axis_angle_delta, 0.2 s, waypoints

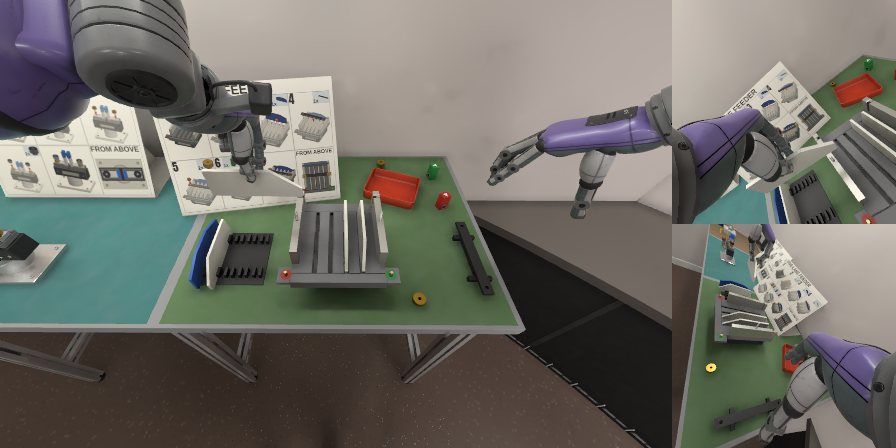R 446 -304 236, 0 0 -100, 65 76 0, 96, tips 15 -12 123, 21 106 124, 4 106 125, -13 107 122. L 478 130 254, 0 4 -100, -100 3 0, 1, tips 15 -39 124, 24 -54 125, 6 -54 125, -10 -42 56. Base. Head 0 50. Camera 158 0 505, 65 0 -76, 0 -100 0

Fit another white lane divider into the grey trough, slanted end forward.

right position: 0.0 0.0 0.0
left position: -0.1 -3.2 3.1; rotation: 0.00 0.00 -1.00 21.0; gripper: 0.0; thumb: 0.2 -2.0 -0.8; index: -0.3 1.0 -0.4; middle: 0.0 1.0 -0.5; ring: 0.0 0.0 0.0
